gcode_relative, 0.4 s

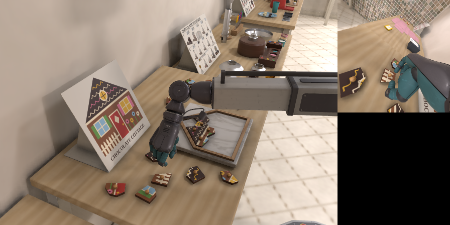R 523 526 60, -1 -1 -100, -34 94 -1, 11, tips 17 26 104, 17 69 105, 6 36 87, -8 32 78, -18 32 70. Base. Camera 29 1027 721, 59 -59 -55, -69 -72 4

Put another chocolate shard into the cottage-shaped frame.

G91 G1 X-15.6 Y86.2 Z-15.5 A-0.2 B-0.3 C-2.5 S10.3
